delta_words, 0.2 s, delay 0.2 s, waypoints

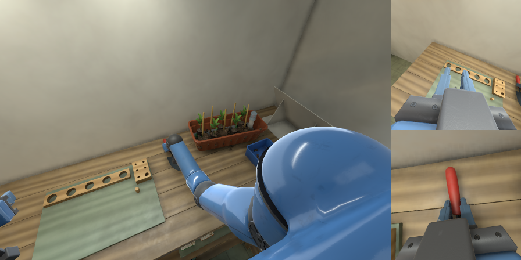R -156 782 671, -26 82 51, 90 0 45, 22. L -498 429 190, -53 53 67, 78 0 62, 26. Base. Camera 804, 0 68 73, 100 0 0

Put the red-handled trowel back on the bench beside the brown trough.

R up 1 ccw 1 open 24 L up 1 near 1 tipaway 0 B500500500
